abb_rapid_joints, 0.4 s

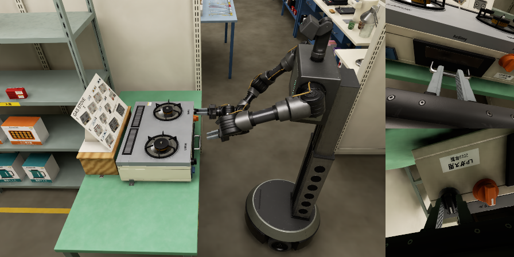R joints 39 16 -89 67 53 -20 50, 683 -98 966, 98 20 -1, -20 98 1, 26. L joints 73 13 -132 103 -1 -99 137, 563 130 969, 93 18 -33, 19 -98 1, 26. Torso joints 887. Base. Camera 319 1369 2120, 20 -73 -65, -97 -24 -4
T_ROB_R: MoveAbsJ [38.5,16.3,-88.5,67.2,52.8,-20.1,49.9], vmax, fine, tool0;
T_ROB_R: g_MoveTo 25.6;
T_ROB_L: MoveAbsJ [72.7,13.0,-132.4,102.9,-1.4,-99.3,137.4], vmax, fine, tool0;
T_ROB_L: g_MoveTo 25.6;
Set_torso [887.3];
Set_base [0.0,0.0,0.0];

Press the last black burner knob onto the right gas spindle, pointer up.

T_ROB_R: MoveAbsJ [35.7,20.0,-89.5,75.5,56.7,-21.0,45.2], vmax, fine, tool0;
T_ROB_R: g_MoveTo 59.6;
T_ROB_L: MoveAbsJ [75.3,15.7,-131.0,114.6,-1.2,-105.6,135.2], vmax, fine, tool0;
T_ROB_L: g_MoveTo 59.6;
Set_base [0.1,0.0,0.0];
